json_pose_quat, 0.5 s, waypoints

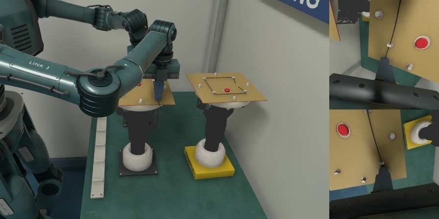R 509 -71 1048, 0 1 -100, 100 0 0, 0. L 509 90 1055, 35 15 -93, -94 7 -34, 0. Base. Camera 379 -857 1505, 16 83 -54, 99 -15 7
{"right": {"position": [0.509, -0.071, 1.048], "rotation": [0.004, -0.708, -0.706, -0.002], "gripper": 0.000}, "left": {"position": [0.509, 0.090, 1.055], "rotation": [0.180, -0.678, 0.709, -0.066], "gripper": 0.000}, "base": [0.000, 0.000, 0.000]}

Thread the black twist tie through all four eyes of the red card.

{"right": {"position": [0.508, -0.071, 1.047], "rotation": [0.006, -0.708, -0.706, 0.000]}, "left": {"position": [0.509, 0.090, 1.059], "gripper": 0.020}}
